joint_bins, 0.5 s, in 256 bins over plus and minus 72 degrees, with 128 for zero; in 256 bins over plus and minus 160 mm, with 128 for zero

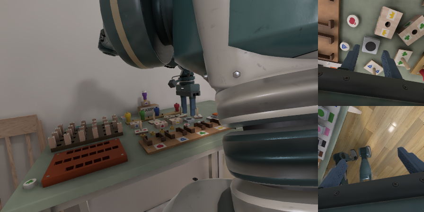R joints 106 63 -85 115 -75 104 -125, 384 -271 235, 0 0 -100, 0 -100 0, 110. L joints 101 50 -116 118 -92 71 23, 391 203 44, 0 0 -100, 69 72 0, 48. Torso joints 323. Base. Camera -239 80 211, 91 37 -20, 36 -93 -10

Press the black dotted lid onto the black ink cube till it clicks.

128 128 128 128 128 128 128 255 124 127 126 127 123 125 129 111 128 128 128 128
